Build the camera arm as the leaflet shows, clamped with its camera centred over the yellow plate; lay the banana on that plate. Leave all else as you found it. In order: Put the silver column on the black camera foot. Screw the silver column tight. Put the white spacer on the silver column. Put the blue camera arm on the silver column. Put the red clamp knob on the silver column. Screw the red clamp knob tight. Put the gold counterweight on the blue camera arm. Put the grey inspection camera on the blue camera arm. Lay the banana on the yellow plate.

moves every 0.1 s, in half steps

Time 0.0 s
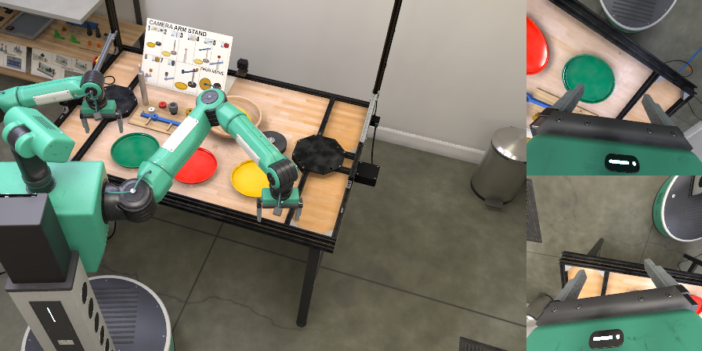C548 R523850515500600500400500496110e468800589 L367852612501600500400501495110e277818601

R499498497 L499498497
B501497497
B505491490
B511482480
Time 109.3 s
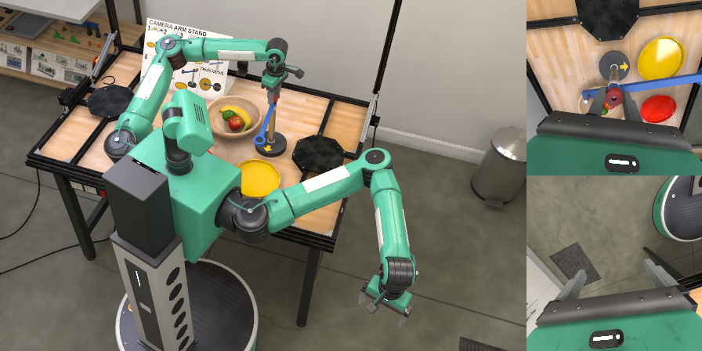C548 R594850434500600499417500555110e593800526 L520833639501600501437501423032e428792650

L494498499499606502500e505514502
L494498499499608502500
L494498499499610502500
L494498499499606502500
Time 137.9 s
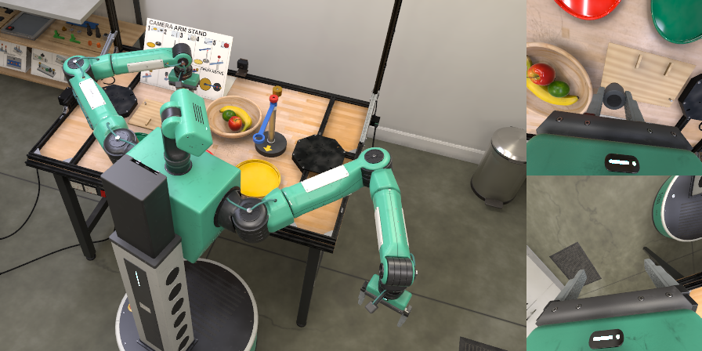C548 R594850435500600499417500555110e593800526 L437860665500600501403500526036e346812646

L568452434
L568450434
L567452436
L568452434e571462522
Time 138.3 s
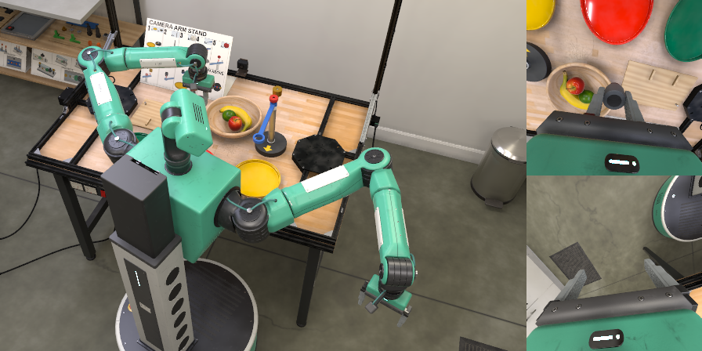C548 R594850435500600499417500555110e593800526 L452849650500600501403500526036e360806652

L567452436e575456518
L567450436
L566452435
L566452435
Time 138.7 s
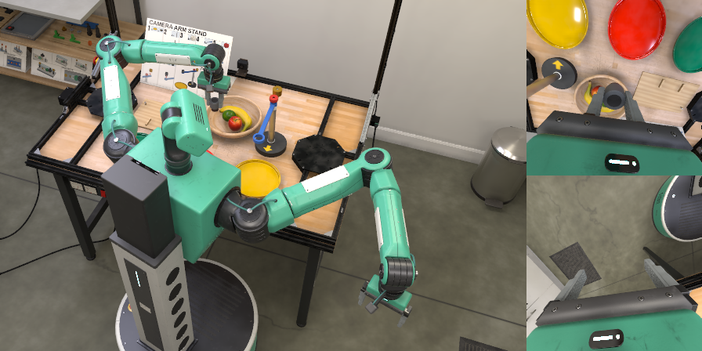C548 R594850435500600499417500555110e593800526 L468839636500600501404500526036e377797655

L567452436e587458501
L567452436e583454495
L566452435e583456490
L566450435499500497500e585460485
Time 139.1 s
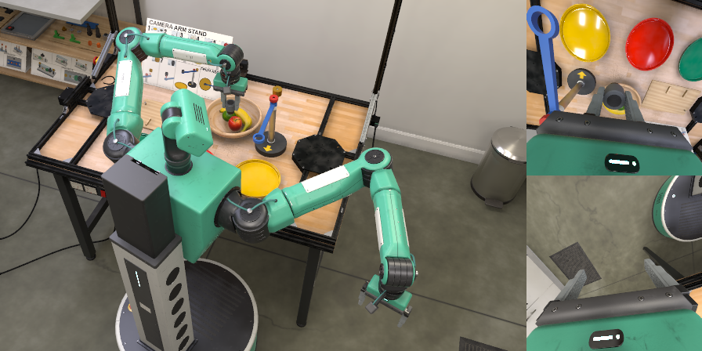C548 R594850434500600499417500555110e593800526 L483829621500600500404500526036e397787654

L565452437e585462480
L565452437e584460473
L565454437e583462469
L561460439e580470467
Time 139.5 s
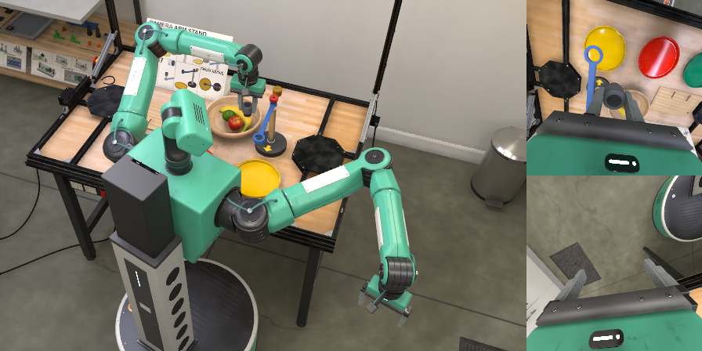C548 R594850434500600499417500555110e593800526 L498818607501600500403501526036e415777648

L557472444e571476468
L538502462
L517530481
L502532495
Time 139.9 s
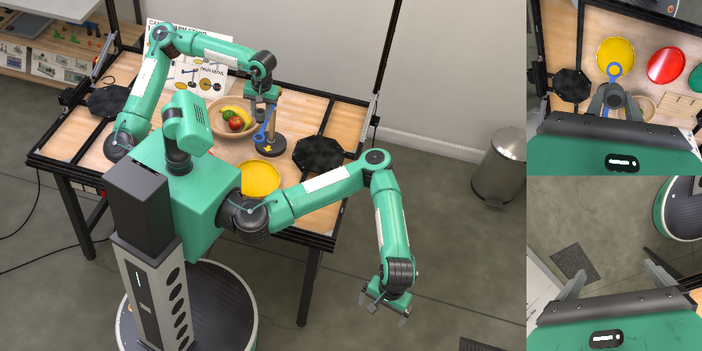C548 R594850434500600499417500555110e593800527 L508818598501600500403501526036e426775643

L498520499
hold
hold
L496498498
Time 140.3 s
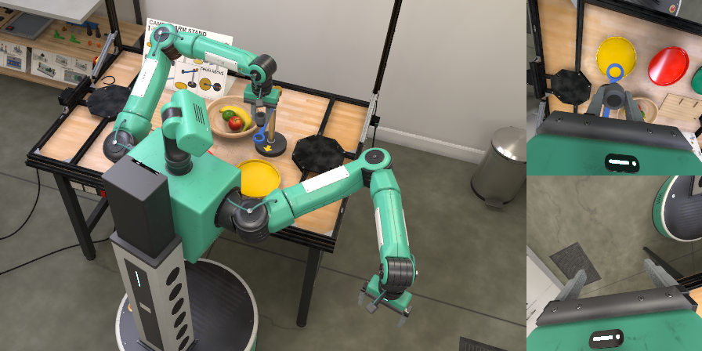C548 R594850434500600499417500555110e593800526 L508821598501600500404501526036e427777644

hold
hold
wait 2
L496498500
hold
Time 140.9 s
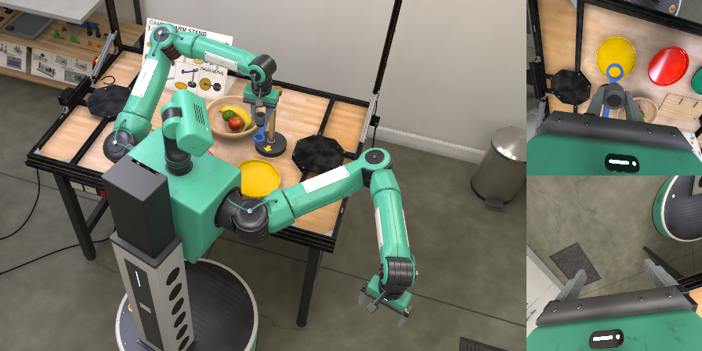C548 R594850434500600499417500555110e593800526 L508821598501600500404501526036e426777644

hold
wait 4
L494510489
L494520478
L495524476
